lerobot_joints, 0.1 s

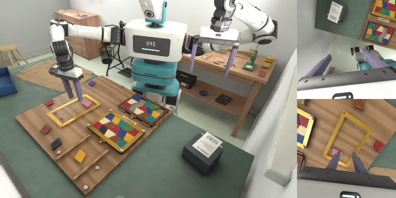R joints 113 59 -107 104 -78 90 46, 446 -309 65, -1 0 -100, -7 -100 0, 47. L joints 142 62 -102 109 126 -114 53, 330 300 261, 0 0 -100, 0 -100 0, 128. Torso joints 346. Base. Camera 1022 230 602, -76 -21 -61, -27 96 2
{"right_j1.pos": 112.8, "right_j2.pos": 59.2, "right_j3.pos": -107.5, "right_j4.pos": 103.6, "right_j5.pos": -77.9, "right_j6.pos": 89.9, "right_j7.pos": 46.5, "right_grip.pos": 37, "left_j1.pos": 142.3, "left_j2.pos": 61.7, "left_j3.pos": -101.6, "left_j4.pos": 109.1, "left_j5.pos": 126.2, "left_j6.pos": -113.9, "left_j7.pos": 52.9, "left_grip.pos": 100, "t1.pos": 345.6, "forward.pos": 0.0, "left.pos": 0.0, "turn_left.pos": 0.0}

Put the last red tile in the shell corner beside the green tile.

{"right_j1.pos": 112.5, "right_j2.pos": 63.4, "right_j3.pos": -107.6, "right_j4.pos": 97.6, "right_j5.pos": -79.9, "right_j6.pos": 91.4, "right_j7.pos": 46.1, "right_grip.pos": 37, "left_j1.pos": 142.3, "left_j2.pos": 61.6, "left_j3.pos": -101.6, "left_j4.pos": 109.1, "left_j5.pos": 126.1, "left_j6.pos": -113.9, "left_j7.pos": 52.9, "left_grip.pos": 100, "t1.pos": 345.6, "forward.pos": 0.0, "left.pos": 0.0, "turn_left.pos": 0.0}
